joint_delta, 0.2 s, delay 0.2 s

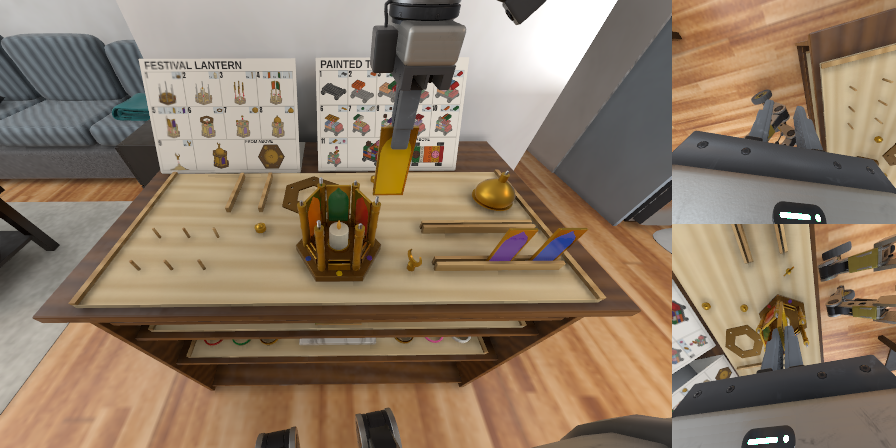R joints 125 37 -101 100 -61 96 -20, 408 -143 276, 0 0 -100, -99 15 0, 4. L joints 111 96 -90 119 -81 110 -101, 292 425 194, 0 0 -100, 81 -58 0, 30. Torso joints 353. Base. Head -9 46. Camera 120 -13 427, 69 -11 -72, -16 -99 0

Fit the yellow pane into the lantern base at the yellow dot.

R493391518504528450604502 L500500500501500499500500
